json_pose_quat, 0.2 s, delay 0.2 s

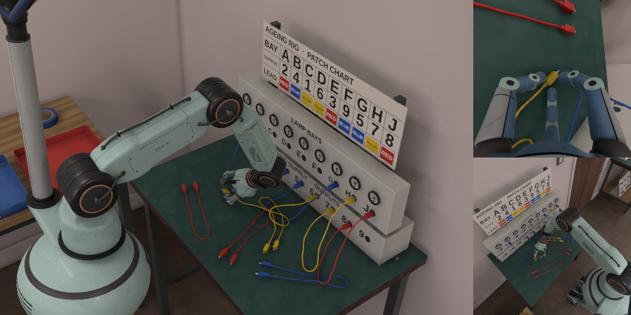R 485 143 784, -15 68 -72, 76 55 35, 25, tips 0 -20 147, 18 10 146, -18 10 147. Base. Camera -317 -1074 2090, 44 64 -63, 82 -57 0
{"arm": {"position": [0.485, 0.143, 0.784], "rotation": [0.220, -0.369, -0.851, -0.301], "gripper": 0.025, "thumb": [0.000, -0.020, 0.147], "index": [0.018, 0.010, 0.146], "middle": [-0.018, 0.010, 0.147]}, "base": [0.000, 0.000, 0.000]}

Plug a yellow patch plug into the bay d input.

{"arm": {"position": [0.484, 0.151, 0.772], "rotation": [0.219, -0.369, -0.851, -0.302], "thumb": [0.000, -0.021, 0.147], "index": [0.018, 0.011, 0.146], "middle": [-0.018, 0.010, 0.146]}}
